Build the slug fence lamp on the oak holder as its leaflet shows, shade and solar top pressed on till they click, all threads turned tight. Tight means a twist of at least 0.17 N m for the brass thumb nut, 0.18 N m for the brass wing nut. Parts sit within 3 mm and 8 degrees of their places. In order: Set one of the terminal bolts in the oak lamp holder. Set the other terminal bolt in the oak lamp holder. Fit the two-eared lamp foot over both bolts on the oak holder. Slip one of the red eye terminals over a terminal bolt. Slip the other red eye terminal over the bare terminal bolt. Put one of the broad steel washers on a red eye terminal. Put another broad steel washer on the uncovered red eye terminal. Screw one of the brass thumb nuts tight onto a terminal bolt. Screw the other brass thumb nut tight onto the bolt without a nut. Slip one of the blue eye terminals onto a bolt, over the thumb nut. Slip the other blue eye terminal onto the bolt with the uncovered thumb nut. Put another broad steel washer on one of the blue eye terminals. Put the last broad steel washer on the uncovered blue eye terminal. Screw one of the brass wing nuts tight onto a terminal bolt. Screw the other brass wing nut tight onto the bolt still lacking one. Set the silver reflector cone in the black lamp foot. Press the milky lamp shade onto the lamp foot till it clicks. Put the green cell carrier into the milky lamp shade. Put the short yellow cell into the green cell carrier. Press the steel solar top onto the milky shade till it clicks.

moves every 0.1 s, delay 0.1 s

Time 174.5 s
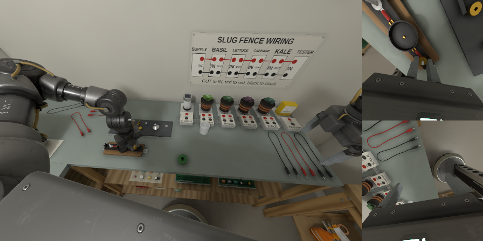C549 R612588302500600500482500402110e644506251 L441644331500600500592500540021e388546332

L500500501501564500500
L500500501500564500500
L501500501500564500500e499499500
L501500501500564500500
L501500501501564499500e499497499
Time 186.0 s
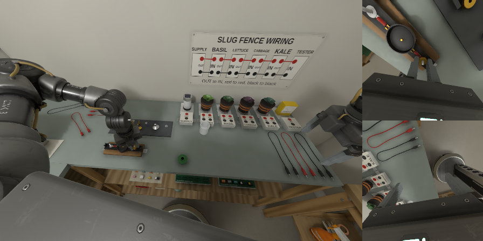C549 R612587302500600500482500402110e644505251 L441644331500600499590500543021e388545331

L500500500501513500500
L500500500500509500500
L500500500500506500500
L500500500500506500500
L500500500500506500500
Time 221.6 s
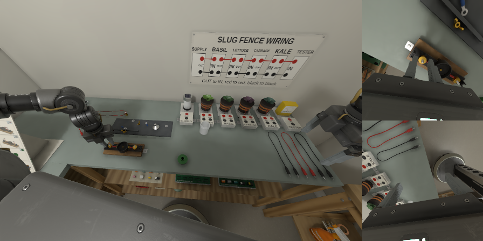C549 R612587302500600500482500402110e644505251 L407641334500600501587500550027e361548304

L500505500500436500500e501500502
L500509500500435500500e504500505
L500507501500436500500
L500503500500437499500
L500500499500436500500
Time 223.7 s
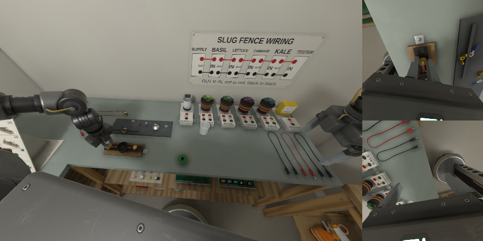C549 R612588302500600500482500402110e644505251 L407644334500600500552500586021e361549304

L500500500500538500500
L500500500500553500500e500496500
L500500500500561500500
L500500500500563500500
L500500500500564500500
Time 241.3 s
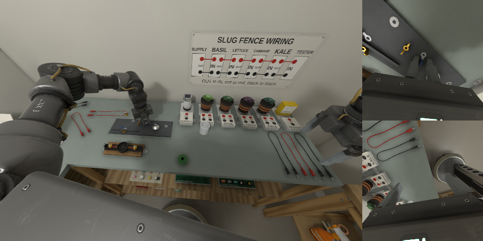C549 R612588302500600500482500402110e644505251 L446650378500600500590500544021e406554341

hold
hold
L500499500500500500480
hold
hold
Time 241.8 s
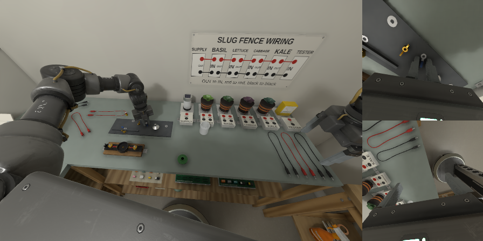C549 R612588302500600500482500402110e644505251 L446651378500600500590500544007e406554341

hold
hold
hold
L500497499
L500493499
L500486496500498500500
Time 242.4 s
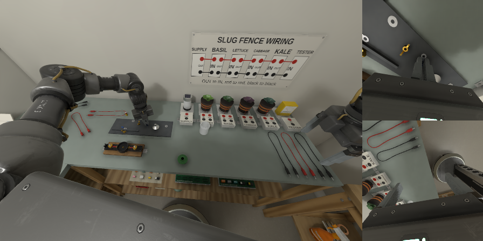C549 R612588302500600500482500402110e644505251 L446649377500600500590500544006e406553341

L500480490500495500500
L500475481500489500500e486483494
L499472472500483500500e484477492
L499475461499475500500e481479490
L499479452499468500500e478481488
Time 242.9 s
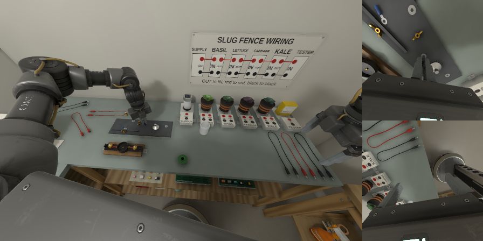C549 R612588302500600500482500402110e644505251 L446638367500600501577500563006e398545338

L498488444499463500500e480489488
L498493441499462500500e482495489
L499499443499464500500e485502492
L499501451499469500500e491500495
L499503461499475500500e497495498
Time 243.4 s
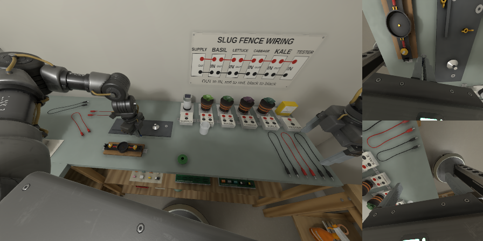C549 R612588302500600500482500402110e644505251 L445634339500600501526500596006e390542333

L500504472499482500500e500496500
L501504483499489500500e501499501
L500503491500494500500e501500501
L500502497500497500500
hold
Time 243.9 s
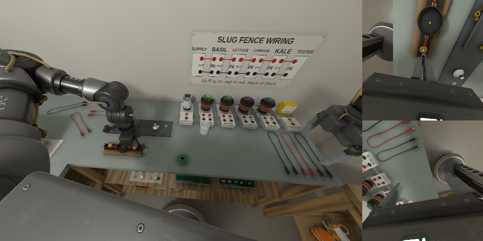C549 R612588302500600500482500402110e644505251 L445636331500600500507500600006e391541333

hold
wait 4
L499501500
L498502500
L497504500
L497505500
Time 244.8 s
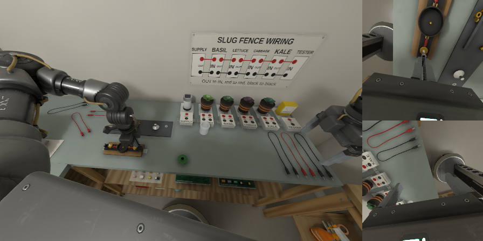C549 R612588302500600500482500402110e644505251 L445637331500600500507500600006e390542333

L497505500
L498505500
L500505500
L500506500
L500506500
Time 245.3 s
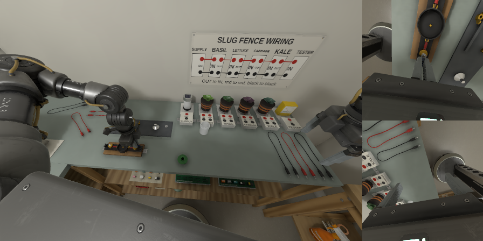C549 R612588302500600500482500402110e644505251 L444639331500600500507500600006e390544333

L500506499
L500505499
L500505500
L500504500
hold
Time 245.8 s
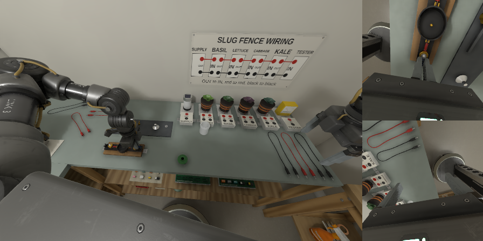C549 R612588302500600500482500402110e644505251 L444642331500600500507500600006e390546333

hold
L500501500500501500510
L500501500500501500508
hold
hold
hold
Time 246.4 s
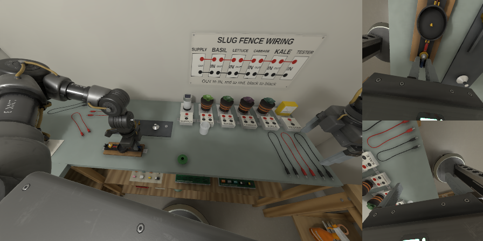C549 R612588302500600500482500402110e644505251 L444643331500600500508500600014e390546333

hold
L500489500
L499480501500502500506
L496480505500514500500
L492487509500529500500
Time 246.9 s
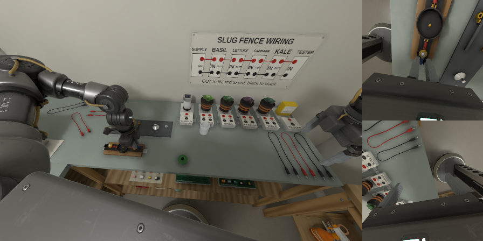C549 R612588302500600500482500402110e644505251 L443637332500600500515500599020e389543332

L487493515500540500500e488493491
L484497518500545500500e486496490
L483499520500547500500e488498491
L484500519500548500500e489499492
L484500518500548500500e491499493
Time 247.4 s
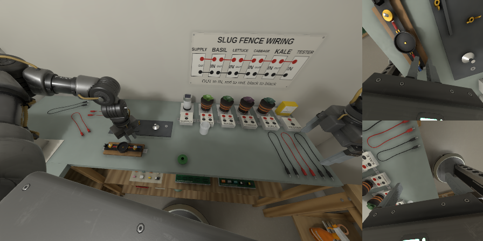C549 R612588302500600500482500402110e644505251 L436635340500600500579500561020e383541327

L485500518500548500500e492499494
L485499518501548500500e495498495
L485500518501548500500
L485500518500547500500
L485500518500547500500
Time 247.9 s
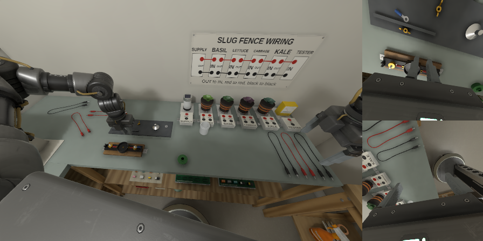C549 R612588302500600500482500402110e644505251 L428635350500600499598500482020e380541325

L484500518501547500500
L484500518501547500500e499496498
L484500518500548501500e501494500
L485499518500548501500e502495501
L486499518500548500500e502496501
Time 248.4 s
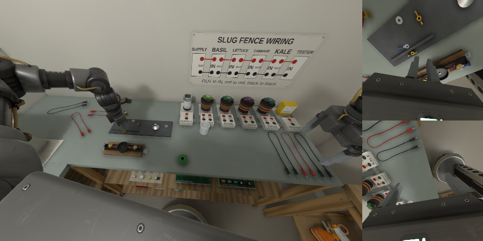C549 R612588302500600500482500402110e644505251 L420635359500600499552500415020e379539324

L485500519501547500500e500500500
L483501519500547500500e499504500
L483502519500547500500
L486506516500543500500
L490511511500535500500
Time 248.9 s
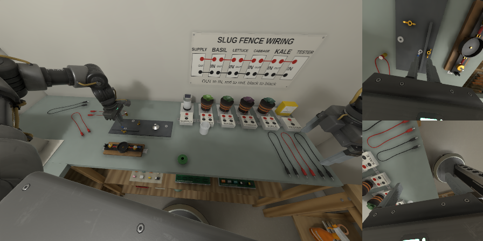C549 R612588302500600500482500402110e644505251 L413636368500600500475500403020e380539325

L495517506500521500500
L498519502
L500513500
L500505500501500500500
hold
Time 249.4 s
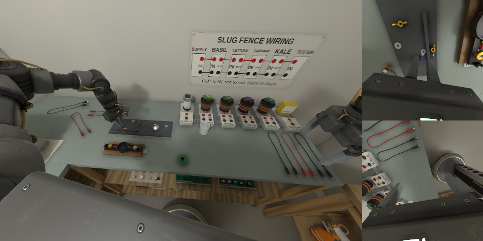C549 R612588302500600500482500402110e644505251 L411643370500600500458500409020e381543326

hold
hold
hold
hold
L495506503500500500494
L491512505
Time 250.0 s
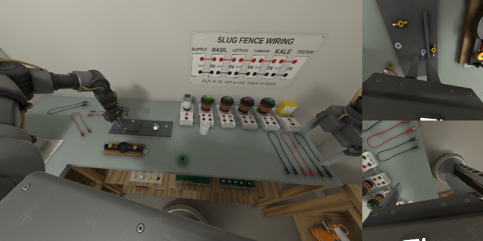C549 R612588302500600500482500402110e644505251 L411643370500600500457500409020e381543326

L491516505
L494515504
L497513502
L499508501500500500500
L501504500
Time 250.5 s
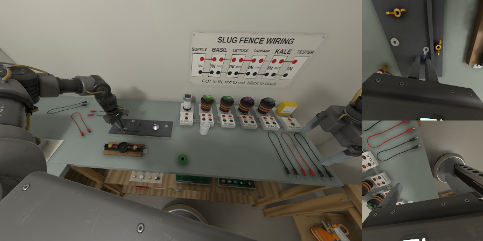C549 R612588302500600500482500402110e644505251 L408650372500600500458500409014e382547327

hold
L500500500
L500500500500500500486
hold
hold
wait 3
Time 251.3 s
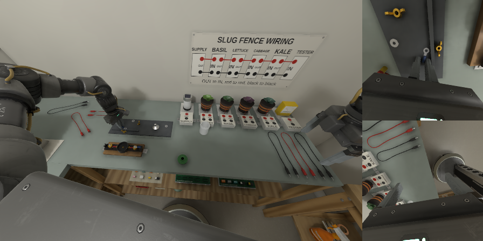C549 R612588302500600500482500402110e644505251 L408651372500600500458500409006e382547328

hold
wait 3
L501499502
L502498505
L503499506
L502501505500500500510
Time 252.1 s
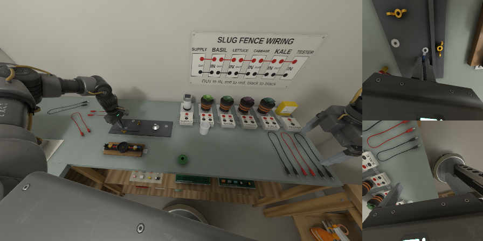C549 R612588302500600500482500402110e644505251 L409650373500600500458500409006e384547329

L501501503500500500508
hold
L500500500
hold
hold
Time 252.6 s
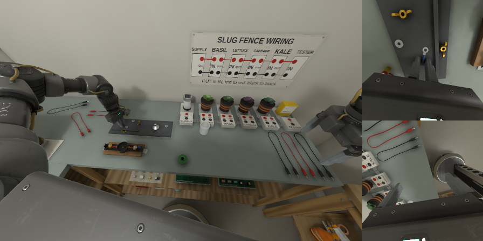C549 R612588302500600500482500402110e644505251 L409651374500600500458500409014e384547329

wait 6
L504500498
L507500496
L509500495
L508500496
L505500498
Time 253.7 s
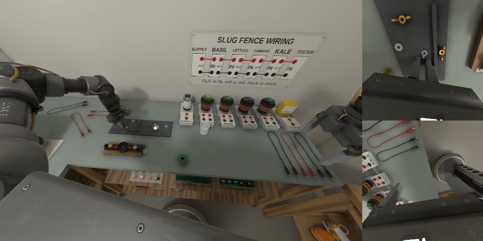C549 R612588302500600500482500402110e644505251 L412651373500600500458500409014e385547329

L502500499
hold
L500500500500500500486
hold
hold
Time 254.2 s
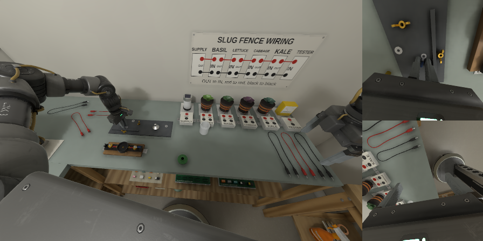C549 R612588302500600500482500402110e644505251 L413651373500600500458500409009e385547330

hold
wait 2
L500496499
L499492498
L498484494500499500500
L497478489500497500500
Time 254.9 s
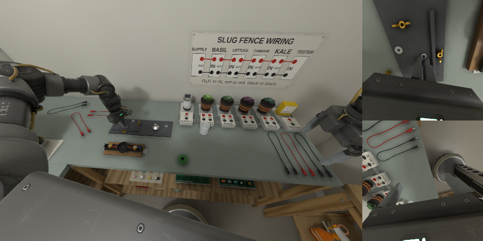C549 R612588302500600500482500402110e644505251 L412649372500600500458500409006e383546328

L494473478500494500500
L492471467500492500500e475483476
L488475456499489500500e469489469
L486482448499486500500e464497462
L485490446499485500500
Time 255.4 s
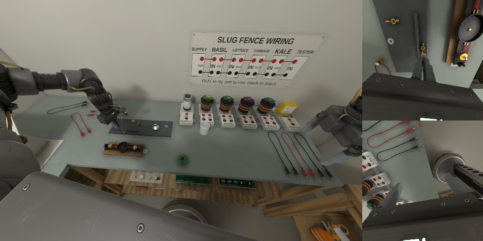C549 R612588302500600500482500402110e644505251 L408636357500600500471500404006e369540315

L486497449499486500500
L489502459499489500500
L492504469500492500500
L496504481500495500500
L498503489499497500500
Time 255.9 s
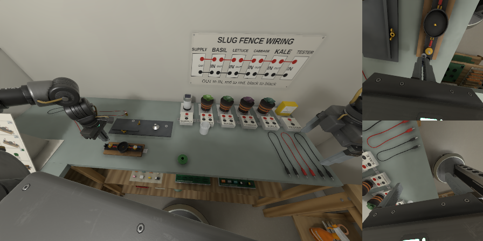C549 R612588302500600500482500402110e644505251 L403635336500600500490500400006e359545300

L499502496499498500500
hold
hold
hold
hold
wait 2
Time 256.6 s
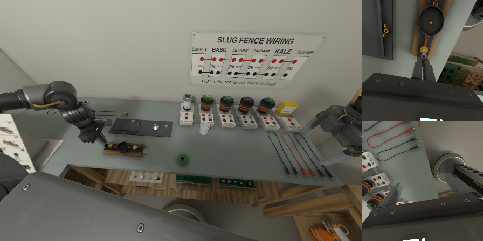C549 R612588302500600500482500402110e644505251 L402636334500600499492499400006e358545300

L501501500
L502502500
L503504499
L503505499
L503505500
L502505500501500500500
